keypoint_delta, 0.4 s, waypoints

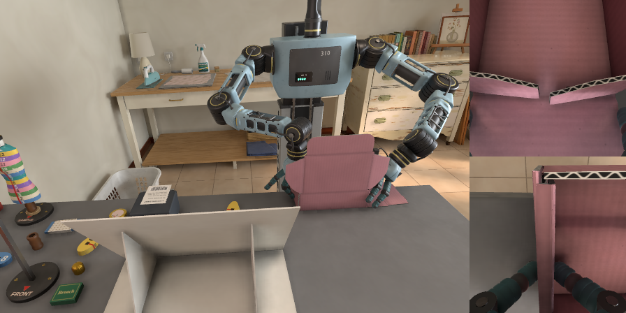R 168 547 752, 0 100 -1, 100 0 1, 112, tips 19 -92 115, 19 82 121, -19 9 129, -19 -12 130. L 386 551 754, -69 72 -1, -1 0 100, 112, tips 18 74 127, 19 -79 124, -19 -73 126, -19 69 128. Base. Camera 1332, -3 47 88, 100 6 0

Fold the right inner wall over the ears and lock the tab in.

R498507526505495448505492450t500500500i500500500m500493497r500509496 L500503500500499496499500505t501497502i501509505m499505502r500493503 B500500500
